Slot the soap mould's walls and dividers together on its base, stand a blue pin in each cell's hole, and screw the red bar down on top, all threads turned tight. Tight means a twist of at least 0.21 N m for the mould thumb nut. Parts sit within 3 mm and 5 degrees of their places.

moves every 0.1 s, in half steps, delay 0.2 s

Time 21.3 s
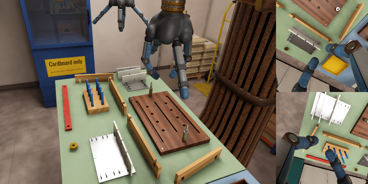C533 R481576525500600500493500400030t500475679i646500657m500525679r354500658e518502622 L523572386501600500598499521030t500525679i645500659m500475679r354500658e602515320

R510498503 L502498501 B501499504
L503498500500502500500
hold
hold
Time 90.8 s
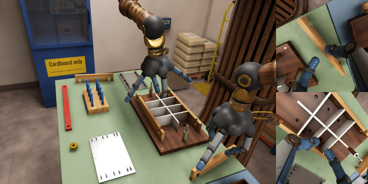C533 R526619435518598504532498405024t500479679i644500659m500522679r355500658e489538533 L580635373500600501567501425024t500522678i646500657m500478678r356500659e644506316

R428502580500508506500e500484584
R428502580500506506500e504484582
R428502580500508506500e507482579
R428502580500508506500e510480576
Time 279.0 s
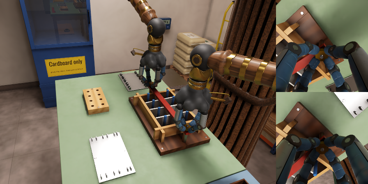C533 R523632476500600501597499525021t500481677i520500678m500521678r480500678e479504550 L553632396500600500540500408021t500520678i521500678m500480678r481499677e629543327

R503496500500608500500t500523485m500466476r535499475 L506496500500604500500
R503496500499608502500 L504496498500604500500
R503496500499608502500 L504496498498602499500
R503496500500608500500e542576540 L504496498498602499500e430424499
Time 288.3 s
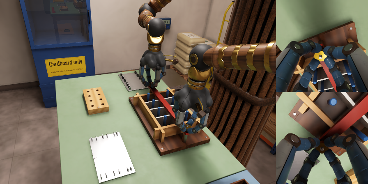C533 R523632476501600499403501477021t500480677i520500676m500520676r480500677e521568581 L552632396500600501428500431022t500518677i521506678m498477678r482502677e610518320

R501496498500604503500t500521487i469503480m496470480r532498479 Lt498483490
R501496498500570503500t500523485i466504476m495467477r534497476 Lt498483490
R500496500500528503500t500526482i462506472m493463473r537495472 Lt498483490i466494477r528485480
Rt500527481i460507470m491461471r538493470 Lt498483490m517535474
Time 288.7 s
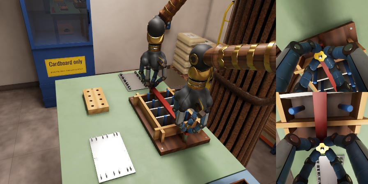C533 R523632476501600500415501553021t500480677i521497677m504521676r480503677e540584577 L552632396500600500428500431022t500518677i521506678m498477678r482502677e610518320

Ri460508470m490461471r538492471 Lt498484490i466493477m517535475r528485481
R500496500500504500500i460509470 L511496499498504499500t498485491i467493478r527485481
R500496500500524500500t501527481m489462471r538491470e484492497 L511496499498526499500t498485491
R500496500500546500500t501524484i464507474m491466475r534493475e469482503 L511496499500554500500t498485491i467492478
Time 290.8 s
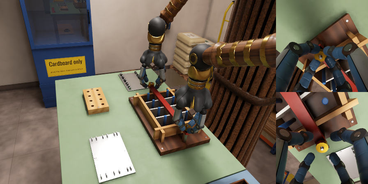C533 R523631476500600500440500580060t500460679i539500679m501539678r460500678e539583577 L553632396500600500411500454022t500518677i521502678m496477678r482505678e604512320

L509494502500530497500t500499499i497501498m496504498r504496498
R502494501 L509492502t500501500i502503501m496500500r500497500
R502488501e481492497 Lt500501500i503503501m496498500r500496500
R503476503e463478500 L506492502t500501499i503502500m496498500r500496499
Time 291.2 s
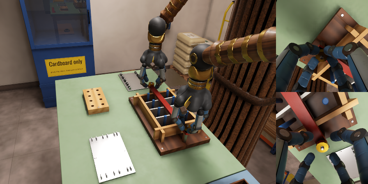C533 R523631476500600500440500580060t500460679i539500679m501539678r460500678e539583577 L553632395500600500403500476024t500520678i520499678m501476679r479510678e599507320

R500460503e442462504 Lt500500499i503501500m496497500r500496499
R500442503e423446501 L503494503500500500500t500506499i508500500m499493500r493495499
R502424501e405428499 L503488503t500515500i513499500m502488500r485494499
R502412501e406422494 L502476501t500519500i515499500m503486500r481494499
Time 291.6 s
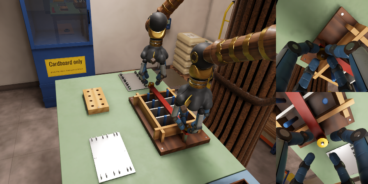C533 R523624476499600500440500580060t500460679i539500679m501539678r460500678e532578578 L554631395500600500403500477030t500523678i524502679m496474679r476506679e599505320

R502408501e410416490 L502460501t500512501i511499500m503491500r488497500
R502414501e415410489 L503442503r495499501
R502426501e428414489 L502422501t500500501i502499500
R502446501e451436493 L502412501
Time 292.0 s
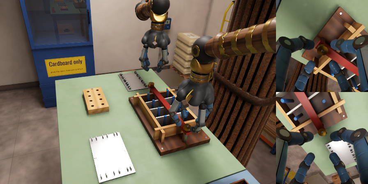C533 R523606476499600500440500580060t500460679i539500679m501539678r460500678e512562577 L554624395500600500403500477060t500540678i538501679m499461679r460500678e600502319

R503474503e477468496 L503410503
R502494504 L502414504
L500428503
L502448501
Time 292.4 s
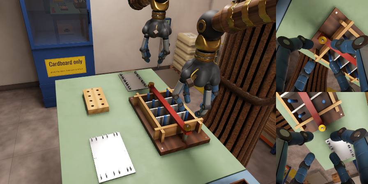C533 R523597476499600500440500580060t500460679i539500679m501539678r460500678e501548575 L554605395500600500403500477060t500540679i539500679m500460679r460500679e602487318

L502474501
hold
hold
hold
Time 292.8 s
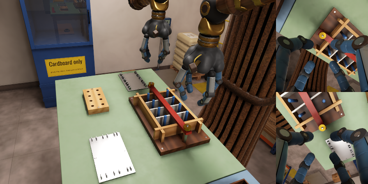C533 R523597476500600500440500580060t500460679i539500679m501539678r460500678e501548575 L554596395500600500403500477060t500540679i539500679m500460679r460500679e604477318

R502498501
hold
R500498503 L502498504
L500498506
hold
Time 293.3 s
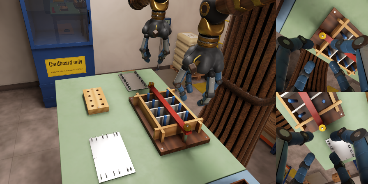C533 R523596476500600500440500580060t500460679i539500679m501539678r460500678e501548575 L554596395500600500403500477060t500540679i539500679m500460679r460500679e604477318

hold
hold
hold
hold
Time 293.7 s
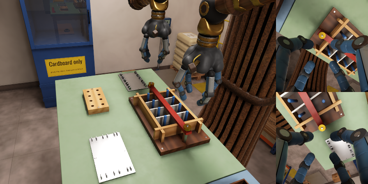C533 R523596476500600500440500580060t500460679i539500679m501539678r460500678e501548575 L553596396500600500403501477060t500540679i539500679m500460679r460500679e604478319

hold
hold
hold
hold
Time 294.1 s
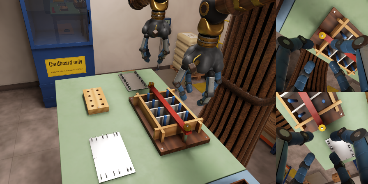C533 R523596476500600500440500580060t500460679i539500679m501539678r460500678e501548575 L554596396500600500403500477060t500540679i539500679m500460679r460500679e604478318

hold
hold
hold
hold
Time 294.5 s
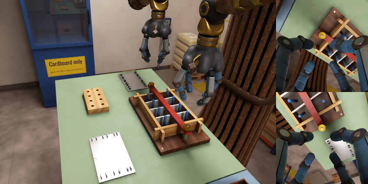C533 R523596476500600500440500580060t500460679i539500679m501539678r460500678e501548575 L553596396500600500403500477060t500540679i539500679m500460679r460500679e604478318

done
